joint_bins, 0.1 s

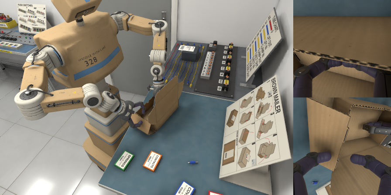R joints 94 41 -98 101 -43 0 57, 488 -125 947, 32 55 -77, -15 83 53, 31, tips 0 -27 135, 0 21 131. L joints 89 10 -105 79 -49 -7 65, 490 27 856, 27 -34 -90, 10 94 -33, 0, tips 0 8 128, 0 -6 130. Torso joints 491. Base. Camera 895 -563 1643, -47 55 -69, 81 59 -8

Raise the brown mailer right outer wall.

125 142 127 126 135 143 116 59 128 130 126 128 128 128 127 128 128 127 129 128 127 0 128 128 128 128 128 128 129 128 128 128
